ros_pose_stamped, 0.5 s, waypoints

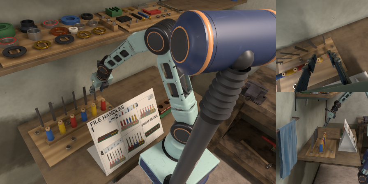R 571 116 210, 46 -1 -89, -1 -100 1, 48. Base. Camera -199 480 942, 57 -50 -65, -60 -80 9
pose: {position: {x: 0.5711, y: 0.1159, z: 0.2097}, orientation: {x: 0.972, y: -0.006, z: 0.236, w: 0.005}}
gripper: {position: 0.0484}
base: {forward: 0.0000, left: 0.0000, turn_left: 0.000}

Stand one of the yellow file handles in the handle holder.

pose: {position: {x: 0.5135, y: 0.1298, z: 0.1675}, orientation: {x: 0.989, y: 0.037, z: 0.142, w: 0.002}}
base: {forward: 0.0000, left: -0.0001, turn_left: 0.000}
